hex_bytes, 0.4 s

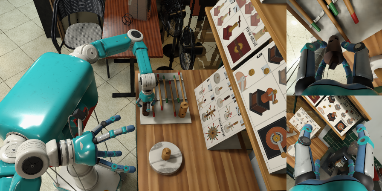R -37 564 282, 92 24 31, 30 8 -95, 126, tips 0 -73 123, 72 0 123, 0 72 123, -72 0 123. L 46 1114 791, 0 100 1, 99 0 17, 52, tips 0 32 123, 33 0 123, 0 -33 123, -33 0 123. Base. Camera 2054, 2 79 61, 100 -2 0

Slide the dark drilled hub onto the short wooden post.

800800800800800800000800800800800800800800800800800800800800800800800800800B4F8007B48007B580080080084E80084A800800800800800
